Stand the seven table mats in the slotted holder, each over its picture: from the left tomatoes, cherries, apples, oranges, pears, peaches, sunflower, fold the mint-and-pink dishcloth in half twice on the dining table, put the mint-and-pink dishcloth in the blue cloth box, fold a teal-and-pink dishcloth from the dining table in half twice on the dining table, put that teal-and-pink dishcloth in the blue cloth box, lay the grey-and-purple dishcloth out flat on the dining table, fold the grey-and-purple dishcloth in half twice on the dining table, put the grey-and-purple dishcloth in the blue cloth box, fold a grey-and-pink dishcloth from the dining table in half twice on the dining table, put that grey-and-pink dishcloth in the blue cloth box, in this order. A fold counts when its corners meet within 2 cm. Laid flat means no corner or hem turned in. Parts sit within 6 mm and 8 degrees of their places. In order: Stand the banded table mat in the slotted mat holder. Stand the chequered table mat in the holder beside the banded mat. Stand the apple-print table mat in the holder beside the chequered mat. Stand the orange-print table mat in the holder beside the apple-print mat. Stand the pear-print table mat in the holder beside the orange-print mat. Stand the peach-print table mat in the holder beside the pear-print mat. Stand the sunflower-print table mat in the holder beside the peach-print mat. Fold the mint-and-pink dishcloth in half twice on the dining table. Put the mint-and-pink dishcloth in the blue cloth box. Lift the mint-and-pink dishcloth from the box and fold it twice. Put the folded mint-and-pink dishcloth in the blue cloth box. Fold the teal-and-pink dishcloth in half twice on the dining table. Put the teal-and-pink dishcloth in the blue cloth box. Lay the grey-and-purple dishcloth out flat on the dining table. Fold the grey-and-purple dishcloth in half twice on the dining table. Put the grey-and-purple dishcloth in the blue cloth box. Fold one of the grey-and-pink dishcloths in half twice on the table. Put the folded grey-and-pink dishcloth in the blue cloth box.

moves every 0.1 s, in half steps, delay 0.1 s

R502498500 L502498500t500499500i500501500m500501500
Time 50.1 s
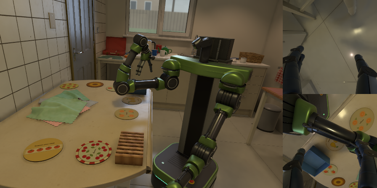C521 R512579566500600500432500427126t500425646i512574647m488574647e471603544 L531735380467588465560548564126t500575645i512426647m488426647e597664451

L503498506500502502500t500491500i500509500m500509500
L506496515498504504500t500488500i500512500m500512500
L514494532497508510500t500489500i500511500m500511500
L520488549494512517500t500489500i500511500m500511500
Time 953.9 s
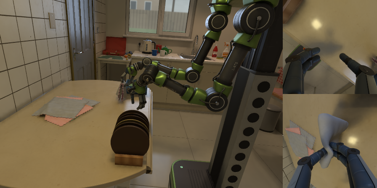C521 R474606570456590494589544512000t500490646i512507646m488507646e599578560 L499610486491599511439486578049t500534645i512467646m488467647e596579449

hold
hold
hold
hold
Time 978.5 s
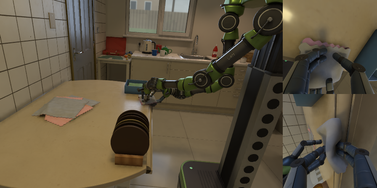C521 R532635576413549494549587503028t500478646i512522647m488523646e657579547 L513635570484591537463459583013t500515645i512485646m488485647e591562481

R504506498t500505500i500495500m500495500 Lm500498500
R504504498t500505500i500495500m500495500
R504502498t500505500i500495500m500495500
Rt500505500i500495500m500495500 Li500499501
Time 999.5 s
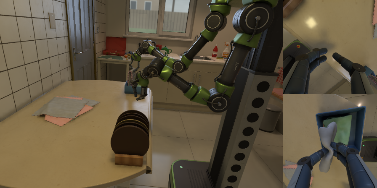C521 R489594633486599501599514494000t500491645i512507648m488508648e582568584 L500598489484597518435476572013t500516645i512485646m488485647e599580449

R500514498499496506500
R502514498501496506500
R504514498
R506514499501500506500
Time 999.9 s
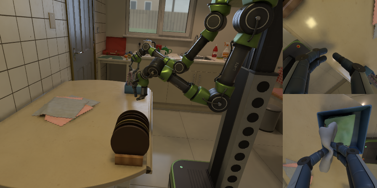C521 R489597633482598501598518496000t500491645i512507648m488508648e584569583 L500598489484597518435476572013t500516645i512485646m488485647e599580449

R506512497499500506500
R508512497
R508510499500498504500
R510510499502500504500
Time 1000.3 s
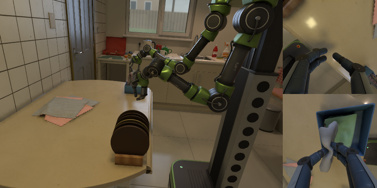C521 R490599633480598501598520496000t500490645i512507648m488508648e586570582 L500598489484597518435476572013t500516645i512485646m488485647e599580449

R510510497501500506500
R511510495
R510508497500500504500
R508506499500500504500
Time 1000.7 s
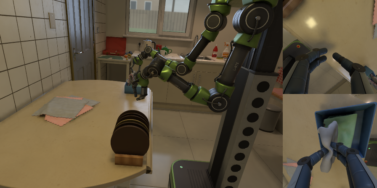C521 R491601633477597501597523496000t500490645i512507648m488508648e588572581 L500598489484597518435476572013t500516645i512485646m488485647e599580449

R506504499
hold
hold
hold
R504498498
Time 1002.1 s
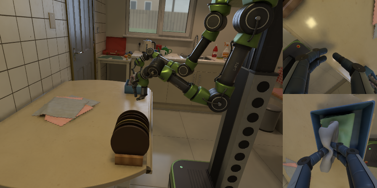C521 R495604633476597501597524496000t500490645i512507648m488508648e592573579 L500598489484597518435476572013t500516645i512485646m488485647e599580449

R510508497
R510508499
R510508497
R510508497
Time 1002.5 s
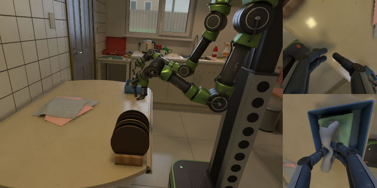C521 R496606633476597501597524496000t500490645i512507648m488508648e593574578 L500598489484597518435476572013t500516645i512485646m488485647e599580449

R510508497
R508508497
R508506499
R506504499
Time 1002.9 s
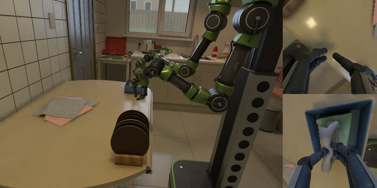C521 R498608632476597501597524496000t500490645i512507648m488508648e594575578 L500598489484597518435476572013t500516645i512485646m488485647e599580449

hold
hold
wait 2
R500496498
R498492498
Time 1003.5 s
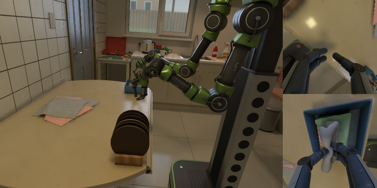C521 R498608632476597501597524496000t500490645i512507648m488508648e594575578 L500598489484597518435476572013t500516645i512485646m488485647e599580449

R496488500
R494486501
R492484501500502500500
R490484501
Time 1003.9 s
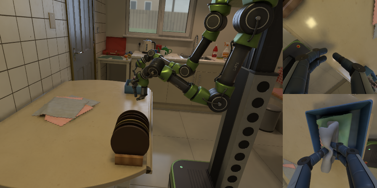C521 R497607633476597501597524496000t500490645i512507648m488508648e593574578 L500598489484597518435476572013t500516645i512485646m488485647e599580449

R490484501
R492484503500504500500
R495488505500506500500
R497492508502508500500
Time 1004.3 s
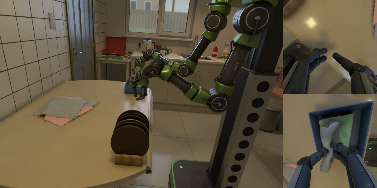C521 R495604634476597501597524494000t500490645i512507648m488508648e592573579 L500598489484597518435476572013t500516645i512485646m488485647e599580449

R501494510502508500500
R501496510500510500500
R505500509
R507504505
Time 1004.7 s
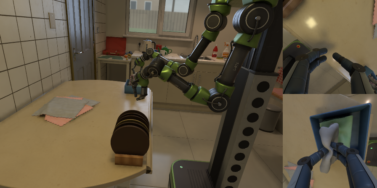C521 R495604636476597503597524489000t500490645i512507648m488508648e591573580 L500598489484597518435476572013t500516645i512485646m488485647e599580449

R508508501
R508510499
R508510499
R510510499
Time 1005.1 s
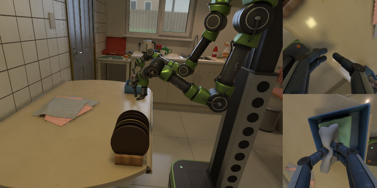C521 R496606636476597503596524489000t500490645i512507648m488508648e592573579 L500598489484597518435476572013t500516645i512485646m488485647e599580449

R510508497
R510508497
R508506499
R506504499
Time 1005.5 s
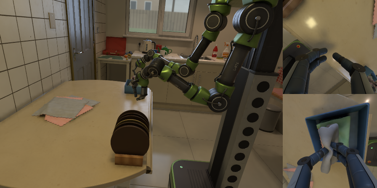C521 R497608636476597503596524489000t500490645i512507648m488508648e593574579 L500598489484597518435476572013t500516645i512485646m488485647e599580449

hold
hold
hold
R504500498502502500500
R506502499
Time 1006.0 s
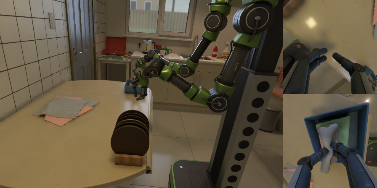C521 R498608636476597503596524488000t500490645i512507648m488508648e594574578 L500598489484597518435476572013t500516645i512485646m488485647e599580449

R510506497500502500500
R512508497500504500500
R515510496
R515512496500504500500
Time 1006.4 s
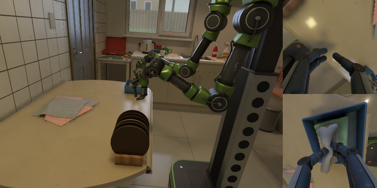C521 R499610636477597504596524487000t500490645i512507648m488508648e595575577 L500598489484597518435476572013t500516645i512485646m488485647e599580449

R515512496
R515512496500504498500
R517510496500504498500
R515510496
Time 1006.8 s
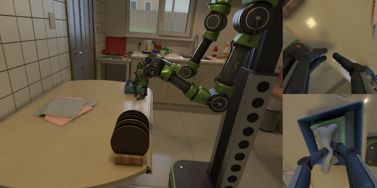C521 R502612635478597504596523485000t500490645i512507648m488508648e597576576 L500598489484597518435476572013t500516645i512485646m488485647e599580449

R517510496500504500500
R514510498500504500500
R517510496500506498500
R515510496
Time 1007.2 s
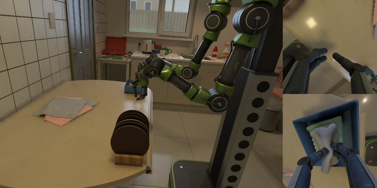C521 R504614635478597504596522482000t500491645i512507648m488508648e599577575 L500598489484597518435476572013t500516645i512485646m488485647e599580449

R515508494498504498500
R515506496498506498500
R517506496
R517506496500506498500
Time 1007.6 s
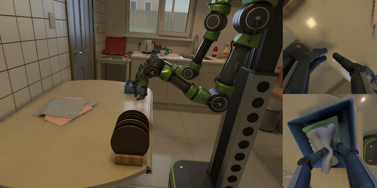C521 R506616634480598504596521479000t500491645i512507648m488508648e600577573 L500598489484597518435476572013t500516645i512485646m488485647e599580449

R517508496
R515506496500506498500
R515508496
R513506495500506498500
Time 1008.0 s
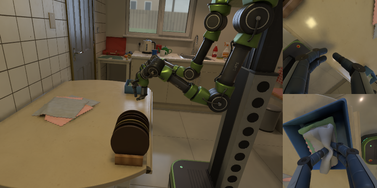C521 R509617634481598505595520477000t500491645i512507648m488508648e602578572 L500598489484597518435476572013t500516645i512485646m488485647e599580449

R513506495
R510504497
R506502497500502500500
hold
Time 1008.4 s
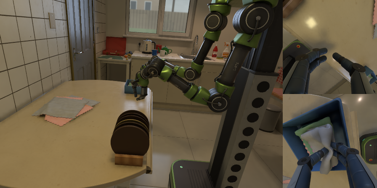C521 R510619634482598505595519475000t500491645i512507648m488508648e603578571 L500598489484597518435476572013t500516645i512485646m488485647e599580449

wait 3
R504498498
R506498499498502498500
R508498497498504498500
R510498497498506496500
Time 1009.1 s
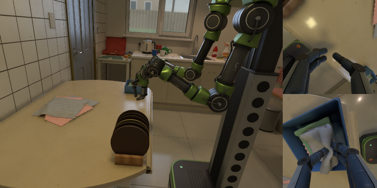C521 R511619633482598505595518474000t500491645i512507648m488508648e603578571 L500598489484597518435476572013t500516645i512485646m488485647e599580449

R510498497500506496500
R510498497500506496500
R510498497
R508498497498504498500
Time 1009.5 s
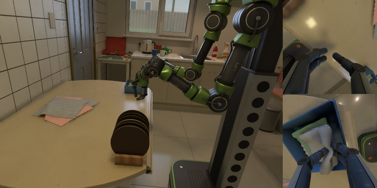C521 R512619633485599505594516471000t500491645i512507648m488508648e604578570 L500598489484597518435476572013t500516645i512485646m488485647e599580449

hold
R504498498
hold
hold
Rt500521488i500482490m500480489
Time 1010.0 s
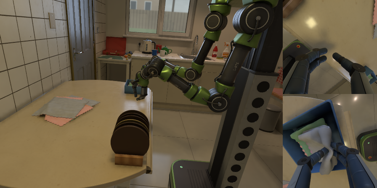C521 R513619633485599505594515469000t500491645i512507648m488508648e604578570 L500598489484597518435476572013t500516645i512485646m488485647e599580449

R500496500500500498500t500506495i500497495m500496495
R502494500t500487500i500514498m500513498
R502494498498500496500t500480501i500520499m500519499
R504494497t500478502i500521500m500521500
R504492497t500488501i500512501m500512501
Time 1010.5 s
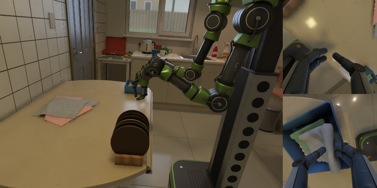C521 R513618633487599504594513469033t500474645i512524646m488524646e603578571 L500598489484597518435476572013t500516645i512485646m488485647e599580449

R504494497498500498500t500497500i500504500m500504500
R506494499498500496500t500501500
R506494499
R506494497500500496500
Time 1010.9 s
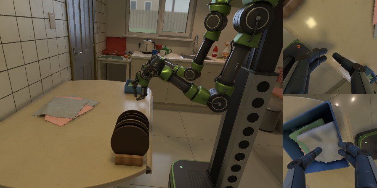C521 R514617633489599503594511469041t500471645i512528646m488528646e603578571 L500598489484597518435476572013t500516645i512485646m488485647e599580449

R506496497500500498500
R504496497
R504494498
R504490498
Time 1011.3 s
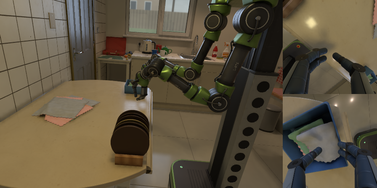C521 R515617633490599503595510469040t500471645i512528646m488528646e603578571 L500598489484597518435476572013t500516645i512485646m488485647e599580449

R506484499
R508478499
R510474497
R510470497
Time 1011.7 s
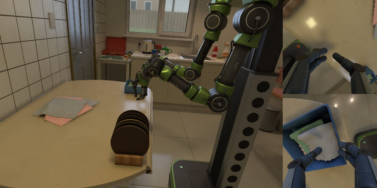C521 R516614633490599503595510469040t500471645i512528646m488528646e603578571 L500598489484597518435476572013t500516645i512485646m488485647e599580449

R511462495500498500500
R511456493500494502500
R511448489500492502500
R512444487502490504500
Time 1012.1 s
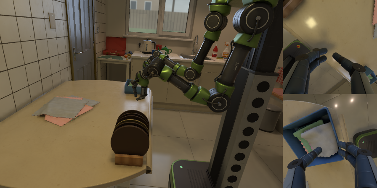C521 R517606631489599503595511472040t500471645i512528646m488528646e603578571 L500598489484597518435476572013t500516645i512485646m488485647e599580449

R510442485502488504500
R510444485502488504500
R507456489500490502500
R507468493
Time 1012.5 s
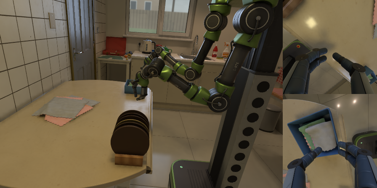C521 R519597629487599503597514479040t500471645i512528646m488528646e603578571 L500598489484597518435476572013t500516645i512485646m488485647e599580449

R504482497
hold
hold
hold
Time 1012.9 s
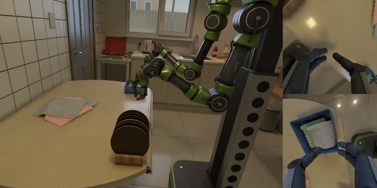C521 R519596629487599503597513479040t500471645i512528646m488528646e603578572 L500598489484597518435476572013t500516645i512485646m488485647e599580449

hold
B505499500
B513496500
B523493500
B532490500
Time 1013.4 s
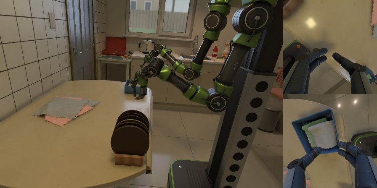C521 R515595631486599503597514479040t500471645i512528646m488528646e598578574 L496597490483597518435475572013t500516645i512485646m488485647e594580451

B540488500
B547486501
B552484501
B556483500
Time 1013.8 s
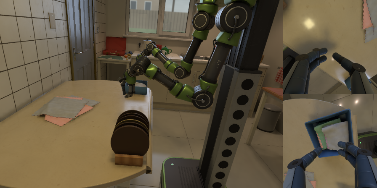C521 R495596638487599503597513479040t500471645i512528646m488528646e579578581 L477598497484597518435476572013t500516645i512485646m488485647e576580458

R502498498 B559482500
B560482500
B559482501
B556483501
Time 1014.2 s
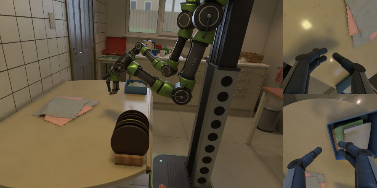C521 R468596648487599503597513479040t500471645i512528646m488528646e555578590 L449598508484597518435476572013t500516645i512485646m488485647e552580467

B552484501
B546486500
B539488500
B531491500
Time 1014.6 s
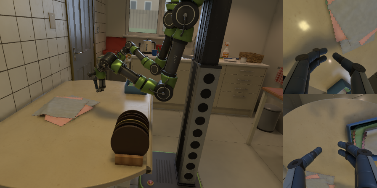C521 R450596655487599503597513479040t500471645i512528646m488528646e536578597 L431598515484597518435476572013t500516645i512485646m488485647e533580474

B523493500
B514496500
hold
hold
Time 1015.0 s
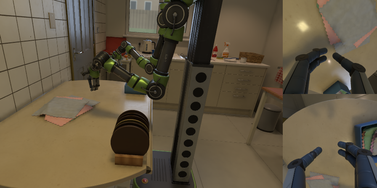C521 R445596657487599503597513479040t500471645i512528646m488528646e529578600 L427598516484597518435476572013t500516645i512485646m488485647e526580477

hold
hold
hold
hold
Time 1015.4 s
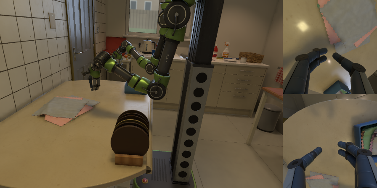C521 R445596657487599503597513479040t500471645i512528646m488528646e529578600 L427598516484597518435476572013t500516645i512485646m488485647e526580477

hold
hold
hold
R501498488500498500500t500506500i500494500m500494500 L499500494
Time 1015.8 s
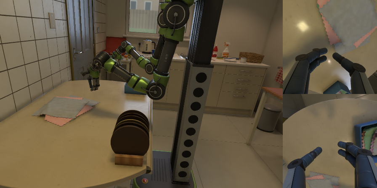C521 R445596657487599503597513479040t500471645i512528646m488528646e529578600 L427598516484597518435476572013t500516645i512485646m488485647e526580477

R497502473500496502500t500512500i500489500m500488500 L493502491
R492504447500490502500i500489500 L484508482502502500500
R487508422500486504500t500502500i500499500m500498500 L477512475502504502500
R484508399499480506500t500510497i500492498m500492498 L470516466504504502500
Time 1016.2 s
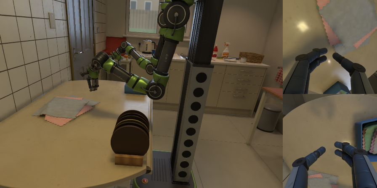C521 R444597650486599502598514484020t500481645i512519646m488518646e531579597 L425599514484597519436475572013t500516645i512485646m488485647e525580476

R484512383499478506500t500502500i500499500m500499500 L467516460504506502500
R483512375499476508500t500510497i500492498m500492498 L463518457504506502500
R481514373499474508500t500499501i500500501m500499501 L461518457
R481514373499474508500t500504498i500497499m500496499 L461520459502504504500
